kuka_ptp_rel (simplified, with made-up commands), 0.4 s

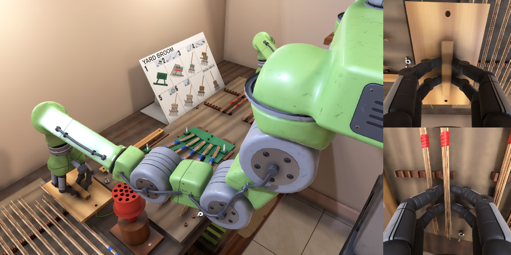R joints 41 28 50 16 39 -131 5, 450 -563 42, -22 0 -97, 97 1 -22, 8, tips 18 -12 146, 18 12 147, -18 14 146, -18 -12 146. L joints 14 26 45 39 125 141 21, 610 330 94, 0 0 -100, 0 100 0, 12, tips 18 13 146, 18 -15 146, -18 -14 146, -18 13 146. Torso joints 663. Base. Camera -34 554 748, 52 -61 -60, -77 -64 -2

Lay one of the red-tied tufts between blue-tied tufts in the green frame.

R: PTP_REL {A1 -2.40, A2 -8.97, A3 18.27, A4 -3.27, A5 7.93, A6 -10.61, A7 2.70}
R: GRIP(0.0)
L: GRIP(0.4)
